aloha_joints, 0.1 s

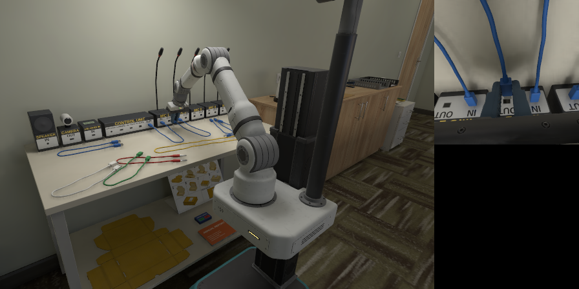R joints 100 44 77 8 34 -17, -55 -727 855, 0 -43 -90, 100 1 0, 15. Torso joints 385. Base. Camera 662 507 1301, -60 -70 -38, -77 63 3
[1.751, 0.770, 1.344, 0.140, 0.598, -0.289, 0.13, 0.385, 0.000, 0.000, 0.000]

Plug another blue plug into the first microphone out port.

[1.749, 0.814, 1.293, 0.128, 0.598, -0.267, 0.00, 0.385, 0.000, 0.000, 0.000]
